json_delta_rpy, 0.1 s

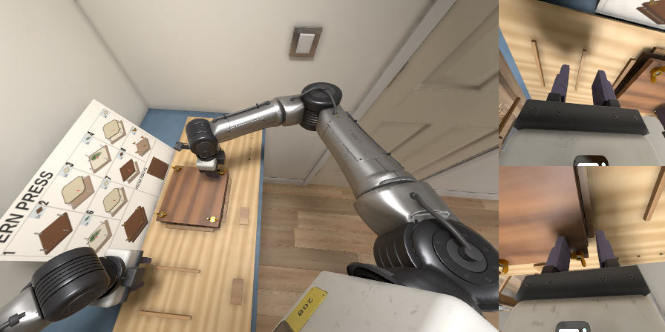R 503 -123 81, 0 0 -100, 71 -71 -1, 44. L 364 194 114, 0 0 -100, 71 -71 0, 40. Base. Camera 210 -41 605, 36 -31 -88, -65 -76 0

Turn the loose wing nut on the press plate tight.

{"right": {"position": {"x": 5.3, "y": -5.6, "z": 0.1}}}
